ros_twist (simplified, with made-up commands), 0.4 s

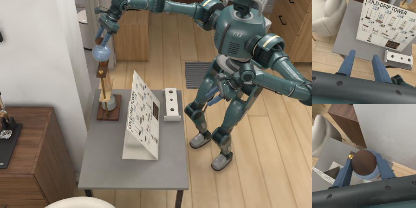R 703 -314 505, 59 -2 -81, -3 -100 0, 50. L 477 248 424, 53 -37 -77, -57 -82 0, 39. Base. Camera 1264 866 1450, -41 -53 -74, -80 60 2

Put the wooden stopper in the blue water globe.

right_twist: {linear: {x: 0.001, y: 0.000, z: -0.007}, angular: {x: 0.00, y: 0.00, z: 0.00}}
right_gripper: {position: 0.070}
left_twist: {linear: {x: 0.000, y: 0.000, z: 0.000}, angular: {x: 0.00, y: 0.00, z: 0.00}}
left_gripper: {position: 0.039}
cmd_vel: {linear: {x: 0.000, y: 0.000}, angular: {z: 0.000}}
